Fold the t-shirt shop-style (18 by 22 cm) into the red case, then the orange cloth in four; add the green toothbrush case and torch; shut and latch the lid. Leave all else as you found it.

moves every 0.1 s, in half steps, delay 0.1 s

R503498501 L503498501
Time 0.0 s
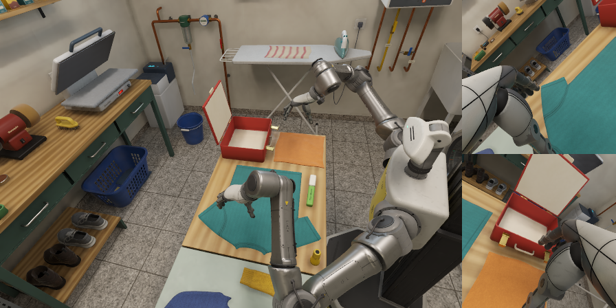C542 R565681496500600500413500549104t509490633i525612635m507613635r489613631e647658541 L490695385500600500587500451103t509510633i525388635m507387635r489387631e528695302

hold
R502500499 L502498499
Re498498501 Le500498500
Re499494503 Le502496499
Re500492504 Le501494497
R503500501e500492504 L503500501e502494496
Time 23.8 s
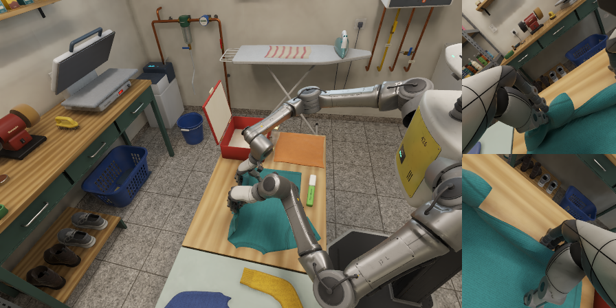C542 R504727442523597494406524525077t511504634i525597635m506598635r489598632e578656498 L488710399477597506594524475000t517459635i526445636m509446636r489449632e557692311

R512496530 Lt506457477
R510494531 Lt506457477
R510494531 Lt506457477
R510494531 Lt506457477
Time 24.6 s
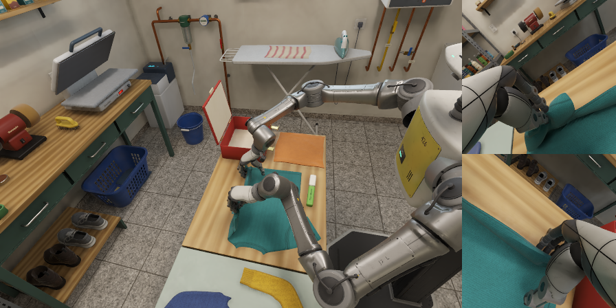C542 R507726455523597494406524525077t511504634i525597635m506598635r489598632e585654509 L488710399477597506594524475000t517459635i526445636m509446636r489449632e557692311

R507494522 Lt506457477
R505496516 Lt506457477
Lt506457477
Lt506457477
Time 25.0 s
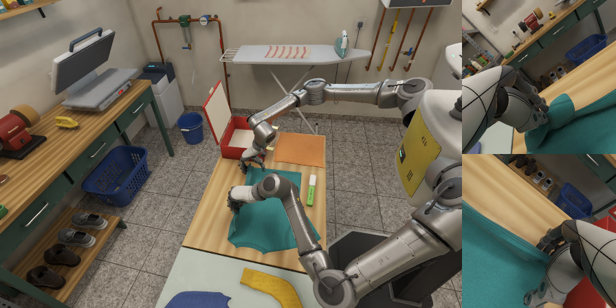C542 R509725460524597494406524525077t511504634i525597635m506598635r489598632e588654512 L488710399477597506594524475000t517459635i526445636m509446636r489449632e557692311

Lt506457477
Lt506457477
Lt506457477
Lt506457477
Lt506457477
Lt506457477
Lt506457477
Lt506457477
Lt506457477
Lt506457477
Lt506457477
Lt506457477
Lt506457477
Lt506457477
Lt506457477
Lt506457477
Lt506457477
Lt506457477
Lt506457477
Lt506457477
Lt506457477
Lt506457477
Lt506457477
Lt506457477
Lt506457477
Lt506457477
Rt500503500i500496500m500497500r500498500 Lt506457477
R500498500t501505500i500493500m500495500r500496500 Lt506457477
R498500501m500495500r500496500 Lt506457477
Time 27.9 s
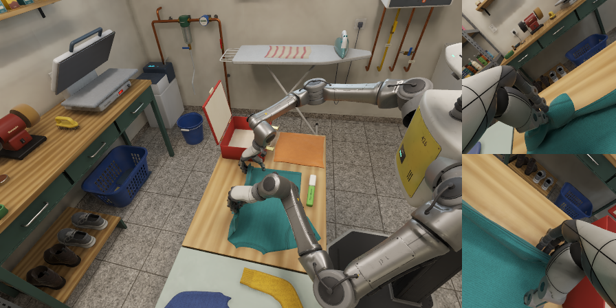C542 R509725460524597494406524525074t511505634i525595635m506596635r489597632e588654512 L488710399477597506594524475000t517459635i526445636m509446636r489449632e557692311

R497500502t501505500i500494500m500495500r500496500 Lt506457477
R498500501t501505500i500494500m500495500r500495500 Lt506457477
R498498501i500494500m500495500r500495500 Lt506457477
R497498502t501505500i500495500m500495500r500495500 Lt506457477
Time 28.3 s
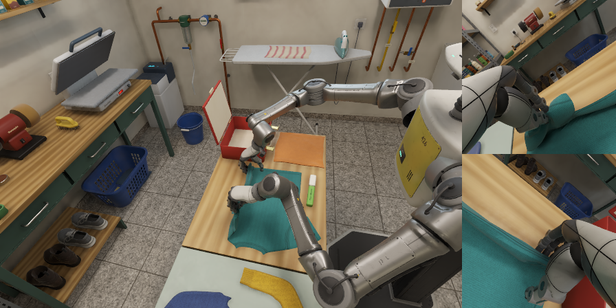C542 R508725461524597494406525525060t512512634i525586635m506589635r489591632e587654512 L488710399477597506594524475000t517459635i526445636m509446636r489449632e557692311

R497500502t501504500i500496500m500495500r500495500 Lt506457477
R497500502t501504500i500496500m500495500r500495500 Lt506457477
R498500501t501504500i500496500m500495500r500495500 Lt506457477
R497500499t501504500i500496500m500495500r500495500 Lt506457477
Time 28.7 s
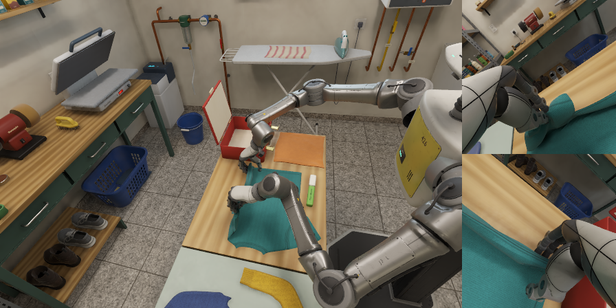C542 R507726461524597494406525525050t513516634i525581635m506583635r489585632e587654511 L488710399477597506594524475000t517459635i526445636m509446636r489449632e557692311

R496500500t501504500i500496500m500495500r500495500 Lt506457477
R497498502t501504500i500496500m500495500r500494500 Lt506457477
R497498502t501504500i500496500m500495500r500494500 Lt506457477
R498500501t501504500i500496500m500495500r500494500 Lt506457477
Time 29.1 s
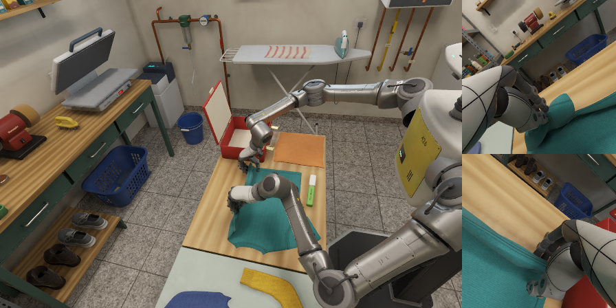C542 R505726462524597494406525525039t514521634i525576635m506577635r489578632e587654510 L488710399477597506594524475000t517459635i526445636m509446636r489449632e557692311

R498500501t501504500i500496500m500495500r500494500 Lt506457477
R498500501i500496500m500495500r500494500 Lt506457477
R497500502t501503500i500496500m500495500r500494500 Lt506457477
R497500502t501503500i500496500m500495500r500494500 Lt506457477
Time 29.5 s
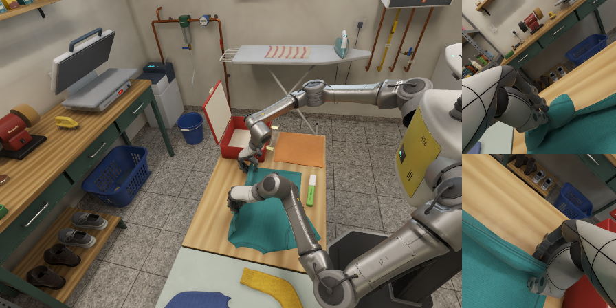C542 R504726462524597494406525525029t515526634i525571635m506570635r489570632e586655510 L488710399477597506594524475000t517459635i526445636m509446636r489449632e557692311

Rt501504500i500496500m500495500r500494500 Lt506457477
R498498501i500496500m500495500r500494500 Lt506457477
R498500501t501504500i500496500m500495500r500494500 Lt506457477
R496500500t501504500i500496500m500495500r500494500 Lt506457477
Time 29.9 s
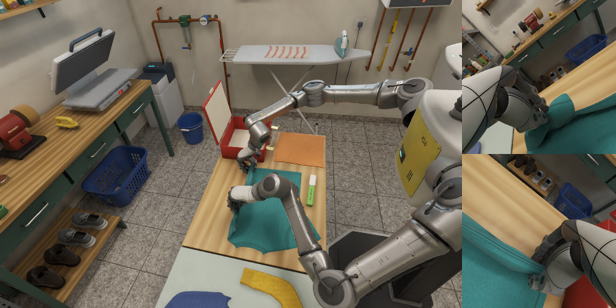C542 R503727463524597494406525525019t515530634i525566635m506564635r489562632e586655510 L488710399477597506594524475000t517459635i526445636m509446636r489449632e557692311

Ri500496500m500495500r500494499 Lt506457477
R497498502t501504501i500496501m500495500r500494499 Lt506457477
R497500502t501504501i500496501m500495500r500494500 Lt506457477
R497500502t501505500i500494500m500495500 Lt506457477
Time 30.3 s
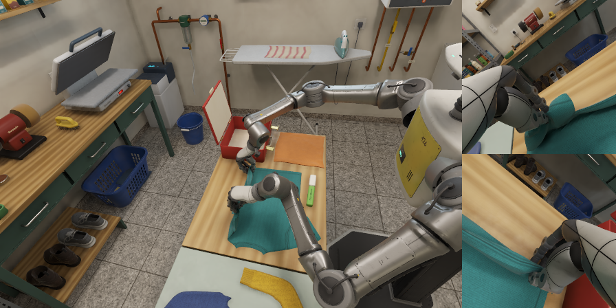C542 R502727463524597494406525525009t516534634i525561636m506558636r489555631e585655509 L488710399477597506594524475000t517459635i526445636m509446636r489449632e557692311

R498500501t501506500i500493499m500495500 Lt506457477
R498498501t501506500i500493499m500495500 Lt506457477
Rt501505500i500495499 Lt506457477
Rt501507500 Lt506457477
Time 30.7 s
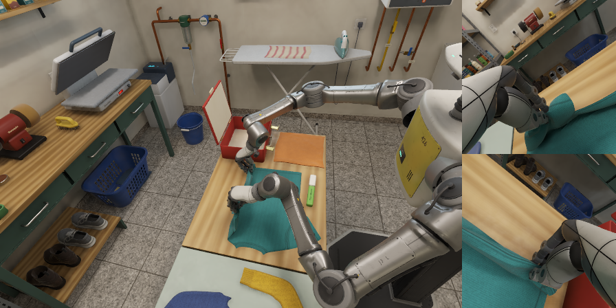C542 R501727463524597494406525525000t516539635i525554636m506553637r489552632e585655508 L488710399477597506594524475000t517459635i526445636m509446636r489449632e557692311

Rt501505499i499499500 Lt506457477
Rt501511497i498495498m500496497 Lt506457477
Rt502517494i498491496m500494496 Lt506457477
Rt502520493i498490496m499493496 Lt506457477
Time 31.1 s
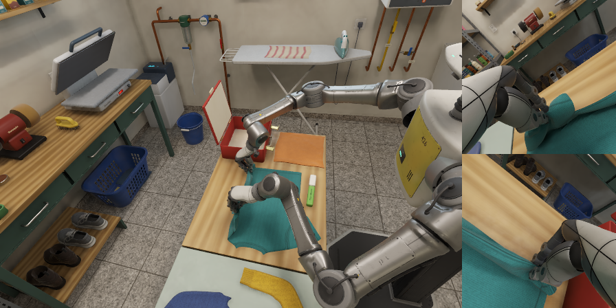C542 R501727463524597494406525525000t517539636i525553635m507553636r489552632e585655508 L488710399477597506594524475000t517459635i526445636m509446636r489449632e557692311

Rt502520493 Lt506457477
Rt502520494 Lt506457477
Rt502520494m500494497 Lt506457477
Rt502520493 Lt506457477
Rt502519493 Lt506457477
Rt502519493 Lt506457477
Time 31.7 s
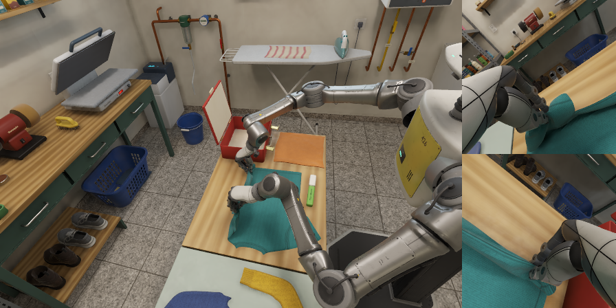C542 R501727463524597494406524525000t517540636i525552635m507552636r489552632e585655508 L488710399477597506594524475000t517459635i526445636m509446636r489449632e557692311

Rt502520494 Lt506457477
Rt502520494 Lt506457477
R504494500502500506500t502520494 L508498497t506457477
R508488497502500511500t502520493 L514500496499500503500t506457477
R512480497503500517500t502520493 L523502495500500504500t506457477
R516478495506500520500t502520493 L529504494500500504500t506457477
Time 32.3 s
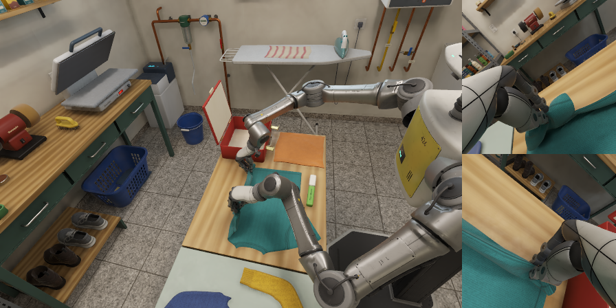C542 R502726463520598495405521525000t517540636i525552635m507552636r489552632e586654510 L489711399476597506594525475000t517459635i526445636m509446636r489449632e558692310

R518480495507500522500t502520493 L531508492500500504500t506457477
R519486493507500522500t502520493 L530512491502500506500t506457477
R520492494506500520500t502520493 L530514491t506457477
R521498496506500520500t502520493 L531516492503500505500t506457477
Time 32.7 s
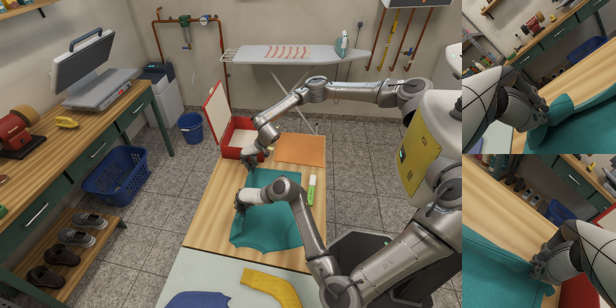C542 R504723462504600499404504526000t517540636i525552635m507552636r489551632e590652515 L495712398472596507593529476000t517459635i526445636m509446636r489449632e562696308

R523502495506500520500t502520493 L532518494502500506500t506457477e521514484
R526504493506500520500t502520493 L532522491502502506500t506457477
R526504493506500520500t502520493 L530524491502502506500t506457477
R526506493506500520500t502520493 L526528493502500506500t506457477
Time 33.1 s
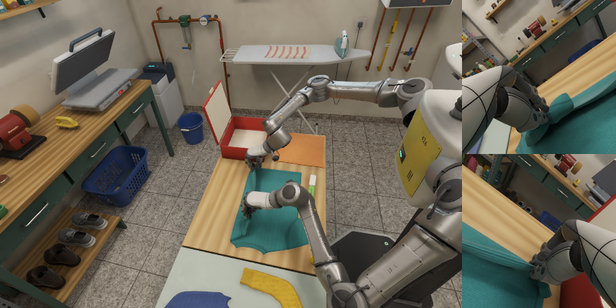C542 R508723462489599503404489526000t517540636i525552635m507552636r489551632e594654519 L501716396468595508591533475000t517458635i526445636m509446636r489449632e567699304

R523508492507500522500t502520493 L523528495502500506500t506457477
R522510493506500520500t502520493 L518526495502500506500t506457477
R516510492503500517500t502520493e496498498 L514520496t506457477
R512510493503500512500t502520493e476462492 L511516498502500503500t506458477
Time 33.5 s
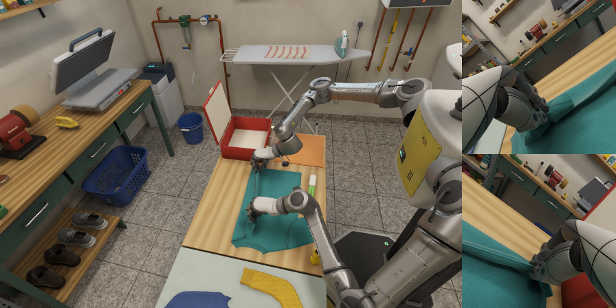C542 R512725460474596507407473525000t517540636i525552635m507552636r489551632e598659520 L505722395464593509590537476000t517458635i526445636m509446636r489449632e574704302

R510512475502498511500t502520493e434406463 L508514497t506458477
R510512482503498508500t502520493e403350429 L508512497499500503500t506458477
R513512494503500508500t502520493e388332382 L507512496500500504500t506457477
R513510506504502507500t502520493e389336329 L505514497t506457477
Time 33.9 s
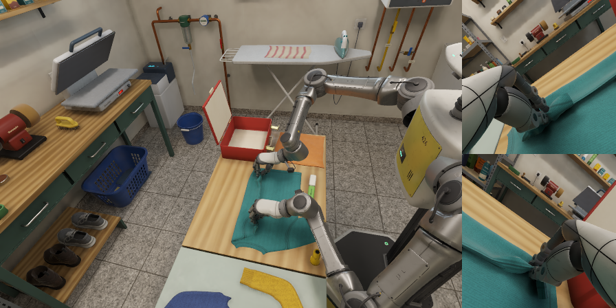C542 R514728457466594507409465523000t517540636i525552635m507552636r489551632e586641513 L507726394462592510589539476000t517458635i526445636m509446636r489449632e576706301

R505496518507504507500t502520493e419378338 L505508497t506458477
R497488521t502520493e463440408 L503502498501500502500t506458477
Rt502520493 Lt506458477
R502500503502502499500t502520493 L503500505t506458477
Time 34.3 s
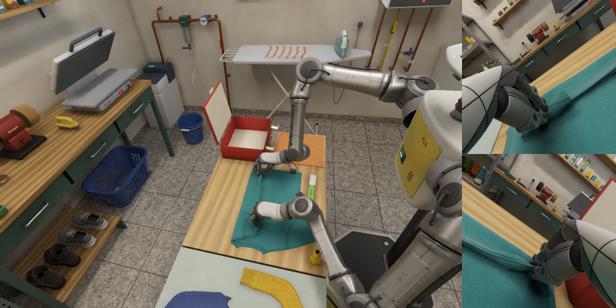C542 R515728459460591509412459523000t517540636i525552635m507552636r489551632e571616487 L507728394461591511588540476000t517458635i526445636m509446636r489449632e578707300

Rt502520493 Lt506458477
R502498499t502520493 Lt506458477
Rt502520493 Lt506458477
Rt502520493 Lt506458477
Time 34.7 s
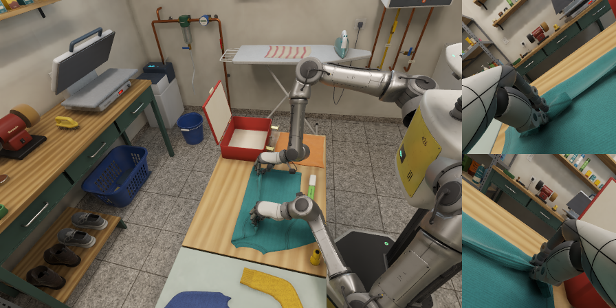C542 R515728460461591510412459524000t517540636i525552635m507552636r489551632e570616486 L507728394461591511588541476000t517458635i526445636m509446636r489449632e578707300

Rt502520493 Lt506458477
Rt502520493 Lt506458477
Rt502520493 Lt506458477
Rt502520493 Lt506458477
Rt502520493 Lt506458477
Rt502520493 Lt506458477
Rt502520493 Lt506458477
Rt502520493 Lt506458477
Rt502520493 Lt506458477
Rt502520493 Lt506458477
Rt502520493 Lt506458477
Rt502520493 Lt506458477
Rt502520493 Lt506458477
Rt502520493 Lt506458477
Rt502520493 Lt506458477
Rt502520493 Lt506458477
Rt502520493 Lt506458477
Rt502520493 Lt506458477
Rt502520493 Lt506458477
Rt502520493 Lt506458477
R498498501499500498500t502520493 L498498501499500498500t506458477
R490498504498500494500t502520493 L495498503t506458477
R486498504497500492500t502520493 L492498503500500496500t506458477
